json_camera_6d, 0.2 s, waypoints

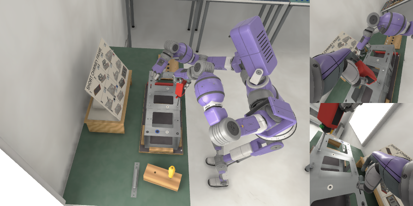R 14 -134 1369, -20 74 64, -54 47 -70, 7, tips 17 31 107, 18 62 108, 7 44 74, -10 40 66. L 139 -97 1185, -4 61 79, 73 55 -39, 36, tips 16 -21 124, 23 -72 125, 7 -72 125, -10 -43 55. Base. Camera 1211, 3 -62 -78
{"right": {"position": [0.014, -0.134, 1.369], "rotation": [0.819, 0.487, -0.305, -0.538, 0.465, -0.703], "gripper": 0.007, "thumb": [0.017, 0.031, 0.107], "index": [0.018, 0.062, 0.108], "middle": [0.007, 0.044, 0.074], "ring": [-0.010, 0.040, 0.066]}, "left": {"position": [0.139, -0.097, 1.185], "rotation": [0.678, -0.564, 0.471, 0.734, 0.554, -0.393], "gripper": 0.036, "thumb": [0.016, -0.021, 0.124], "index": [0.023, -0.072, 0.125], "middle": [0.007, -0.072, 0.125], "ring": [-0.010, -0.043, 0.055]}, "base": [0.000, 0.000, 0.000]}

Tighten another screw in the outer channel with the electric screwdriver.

{"right": {"position": [0.014, -0.134, 1.369], "rotation": [0.819, 0.487, -0.305, -0.538, 0.465, -0.703], "gripper": 0.008, "thumb": [0.017, 0.030, 0.107], "index": [0.018, 0.062, 0.108], "middle": [0.007, 0.043, 0.073], "ring": [-0.010, 0.041, 0.065]}, "left": {"position": [0.139, -0.096, 1.186], "rotation": [0.678, -0.565, 0.471, 0.734, 0.554, -0.392], "gripper": 0.020, "thumb": [0.021, -0.062, 0.107], "index": [0.022, -0.050, 0.119], "middle": [0.005, -0.051, 0.117], "ring": [-0.010, -0.043, 0.056]}, "base": [0.000, 0.000, 0.000]}
